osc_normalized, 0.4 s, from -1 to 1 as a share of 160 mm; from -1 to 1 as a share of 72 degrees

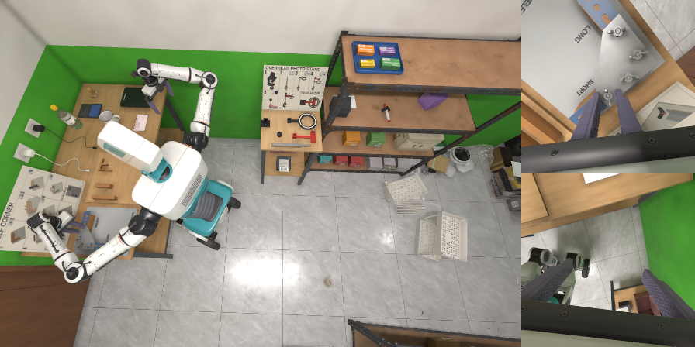R 349 -380 296, 0 0 -100, 0 -100 0, 128. L 473 416 85, 0 0 -100, 20 98 0, 27. Base. Camera -484 158 1425, 14 -32 -94, -91 -42 1

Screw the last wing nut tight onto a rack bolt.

[0.000, 0.000, 0.000, 0.000, 0.000, 0.000, -1.00, 0.000, 0.001, 0.051, 0.000, 0.000, 0.260, 0.58, 0.000, 0.000, 0.000]
